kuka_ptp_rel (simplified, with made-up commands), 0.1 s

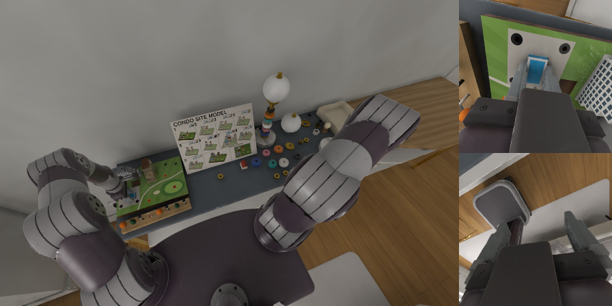R joints 69 8 54 118 -16 -1 -39, 139 -389 139, 1 -1 -100, -26 -97 1, 94. L joints 20 54 33 70 0 22 70, 460 337 40, 1 0 -100, 100 0 1, 29. Torso joints 771. Base. Camera 8 -24 874, 52 -19 -83, -34 -94 0

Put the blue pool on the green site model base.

L: PTP_REL {A1 -0.01, A2 0.06, A3 -0.04, A4 -0.06, A5 -0.03, A6 0.09, A7 0.06}
L: GRIP(43.8)
